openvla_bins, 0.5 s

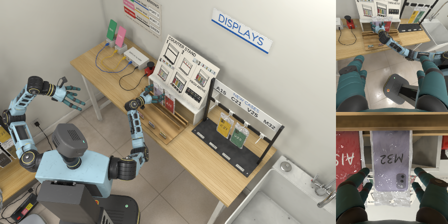R -73 -130 1830, 68 -42 60, -71 -59 39, 92, tips 19 -54 131, 19 54 131, -19 54 131, -19 -54 131. L -464 -69 1446, 72 25 65, 40 61 -69, 112, tips 19 66 131, 19 -66 131, -19 -66 131, -19 66 131. Base. Camera 1587, 1 -56 -83

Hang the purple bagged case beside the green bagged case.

131 127 129 128 128 128 179 128 136 128 128 121 128 128 121 128 128 134 128 128 128 128 128 128 128 255 128 128 128 128 128 128 128 128 128 128 128 128 128 128 128
